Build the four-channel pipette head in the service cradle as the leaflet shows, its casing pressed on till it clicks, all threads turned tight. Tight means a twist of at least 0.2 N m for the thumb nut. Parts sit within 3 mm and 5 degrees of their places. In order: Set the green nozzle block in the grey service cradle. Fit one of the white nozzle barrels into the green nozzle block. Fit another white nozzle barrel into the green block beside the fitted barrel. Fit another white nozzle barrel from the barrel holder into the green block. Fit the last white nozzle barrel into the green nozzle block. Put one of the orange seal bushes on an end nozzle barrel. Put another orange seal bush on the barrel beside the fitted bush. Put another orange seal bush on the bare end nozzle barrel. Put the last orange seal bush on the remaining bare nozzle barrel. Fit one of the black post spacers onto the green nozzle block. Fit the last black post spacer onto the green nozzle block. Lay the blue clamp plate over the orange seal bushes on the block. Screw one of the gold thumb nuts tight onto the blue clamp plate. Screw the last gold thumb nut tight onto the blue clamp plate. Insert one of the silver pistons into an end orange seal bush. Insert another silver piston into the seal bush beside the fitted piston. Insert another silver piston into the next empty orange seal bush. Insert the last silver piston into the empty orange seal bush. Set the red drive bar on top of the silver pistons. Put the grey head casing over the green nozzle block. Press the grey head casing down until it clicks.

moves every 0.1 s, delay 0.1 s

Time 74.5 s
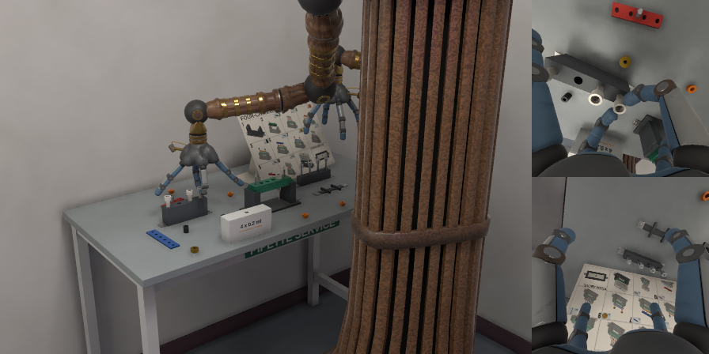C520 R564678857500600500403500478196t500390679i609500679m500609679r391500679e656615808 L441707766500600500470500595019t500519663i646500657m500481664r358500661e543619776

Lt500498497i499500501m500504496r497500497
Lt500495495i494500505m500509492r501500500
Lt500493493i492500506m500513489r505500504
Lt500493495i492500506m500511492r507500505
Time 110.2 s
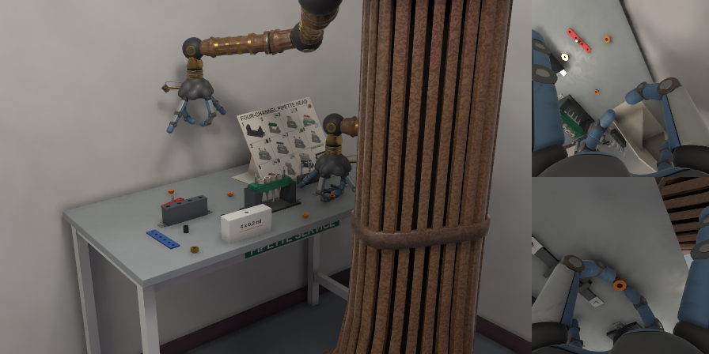C520 R558728798500600500433500426026t500478663i646500657m500523663r354500657e652646754 L435666832500600500421500561032t500525663i644500659m500474663r354500658e534581803

R502498500t500505500m500495500
Rt500505500m500495500
Rt500501499m500498499
Rt500502497i497500503m500496496r503500503
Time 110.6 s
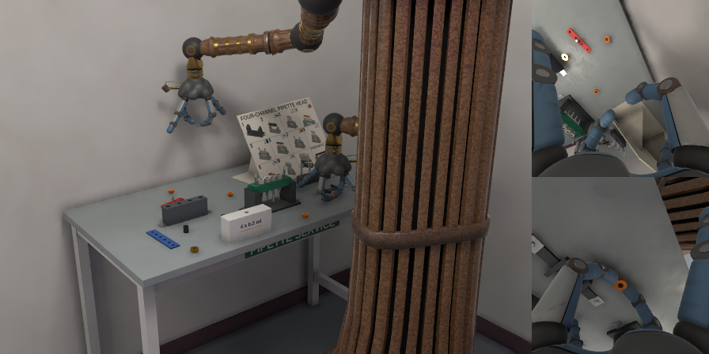C520 R558728798500600500433500426018t500482664i646500657m500520664r354500657e652646754 L435666832500600500421500561032t500525663i644500659m500474663r354500658e534581803

Rt500504496i493500506m500493494r507500506
R501497499i493500506m500492494r507500506
R501486498t500505497i492500506r508500506
R500474496500502500500i492500506m499493496r508500506
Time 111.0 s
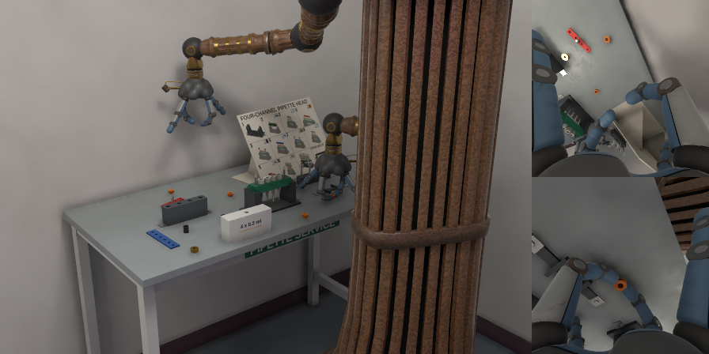C520 R558727798500600500433500426017t500482662i640500663m501518662r360500663e652646753 L435666832500600500421500561032t500525663i644500659m500474663r354500658e534581803

R493466488500508500500i492500506r508500506
R485464479500516500500i492500505r508500505e490499502
R477470471500522500500i492500505r508500505e488496513
R471478466500526500500i492500505r508500505e486493524
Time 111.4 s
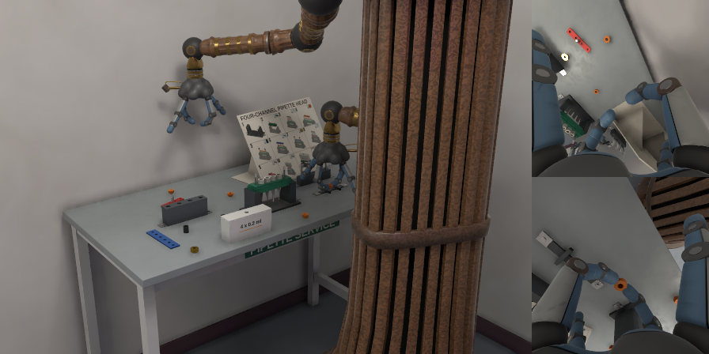C520 R553713792500600500421500439016t500482662i630500670m500518662r370500670e649646753 L435666831500600500421500561032t500525663i644500659m500474663r354500658e534581803

R469483468500526500500i492500505r508500505e482491532
R468484473500525500500i493500504r507500504e478488534
R467484477500525501500e473485534
R464484481499524501500e468482535
